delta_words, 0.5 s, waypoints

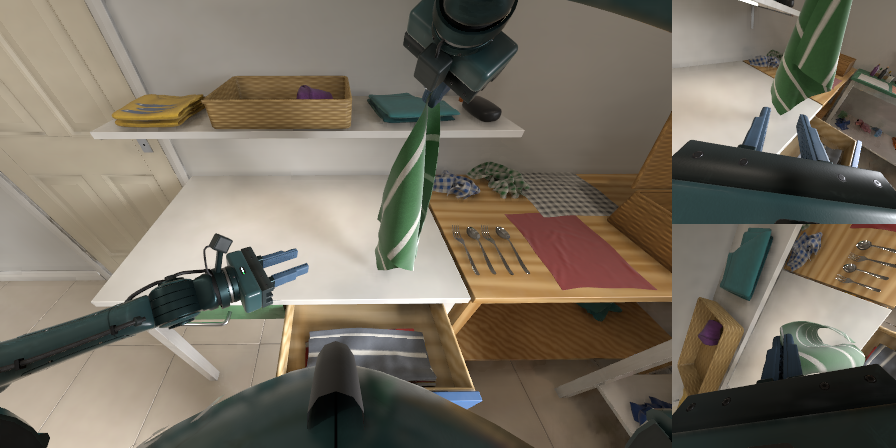R 148 104 399, 14 71 69, 67 45 -60, 2. L -80 387 302, 81 22 55, 56 0 -83, 36. Base. Head 0 43. Camera 1404, 0 68 73, 100 0 0

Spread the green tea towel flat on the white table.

R left 8 up 1 away 2 ccw 15 close 2 L left 1 up 7 away 4 cw 4 E501499
